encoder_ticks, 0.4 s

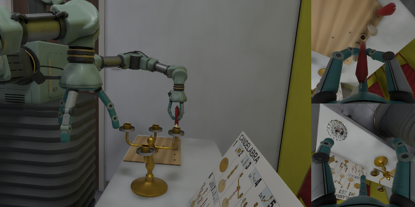R joints 101 72 -79 133 -119 130 106, 329 -328 309, 0 0 -100, 0 100 0, 142, tips 0 -82 147, 71 41 147, -71 41 147. L joints 101 51 -114 76 -106 91 58, 556 404 175, 0 0 -100, 47 88 0, 16, tips 0 15 146, 15 -9 146, -13 -8 146. Torso joints 365. Base. Camera 551 -845 464, -9 98 -17, 99 10 4
3200,2865,1151,3557,690,3529,3256,142,0,-82,147,71,41,147,-71,41,147,3194,2625,747,2916,838,3080,2709,16,0,15,146,15,-9,146,-13,-8,146,365,0,0,2048

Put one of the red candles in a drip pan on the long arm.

3199,2866,1151,3557,689,3527,3256,142,0,-82,147,71,41,147,-71,41,147,3332,2595,728,2973,852,3200,2726,1,0,6,142,3,-1,140,-3,-2,140,365,0,0,2048
